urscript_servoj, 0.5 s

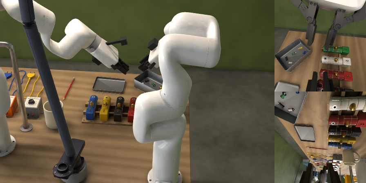R joints 31 -13 -23 139 45 53 63, 452 -157 220, 4 65 -76, -99 -8 -13, 26. L joints 38 0 8 134 76 19 -94, 426 -67 206, 21 -68 -70, -95 -30 0, 9. Camera -1059 -501 1265, 77 19 -61, 25 -97 1
servoj([0.5362, -0.2241, -0.3953, 2.4221, 0.7907, 0.9312, 1.0918]) # right
rq_move(181) # right
servoj([0.6655, -0.0082, 0.1453, 2.3316, 1.3303, 0.3320, -1.6486]) # left
rq_move(228) # left

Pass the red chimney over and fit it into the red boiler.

servoj([0.4060, -0.4394, -0.2285, 2.5460, 0.5183, 0.6492, 1.3663]) # right
servoj([0.8193, 0.0978, 0.1130, 2.3588, 0.7306, 0.0396, -0.7527]) # left
rq_move(255) # left
